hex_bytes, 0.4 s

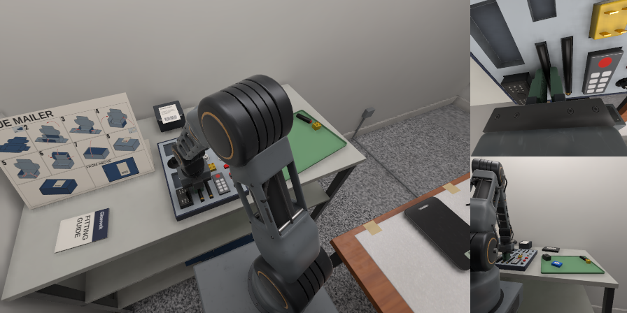R -130 628 387, 0 100 0, 92 0 39, 10. Base. Head -21 50. Camera 672, 0 77 64, 100 0 0

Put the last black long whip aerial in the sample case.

800800800800800800BB7800800800800800
